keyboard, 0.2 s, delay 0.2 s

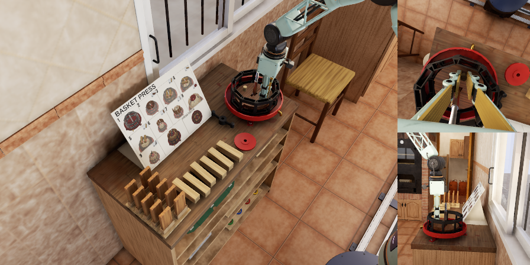R 289 1092 1092, -1 100 2, -49 1 -87, 16. Camera 2051, -1 78 63, 100 1 0

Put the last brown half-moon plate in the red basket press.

> d1 f1 x16
